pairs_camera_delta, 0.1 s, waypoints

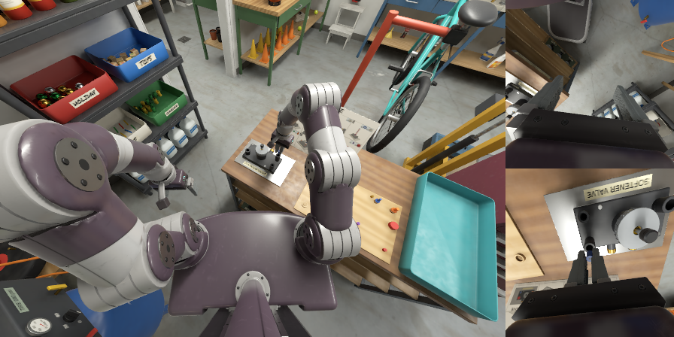R 137 -92 877, 0 49 87, -84 -47 26, 13. L -256 82 610, 0 48 88, -100 3 -1, 94. Base. Camera 855, 0 -48 -88

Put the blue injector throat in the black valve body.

R: position x=+0 y=+2 z=+5 rotation rx=+0.9 ry=-0.2 rz=+0.3 grip=-3 | L: position x=+1 y=+0 z=-1 | base forward=+0 left=+0 turn_left=+0.0
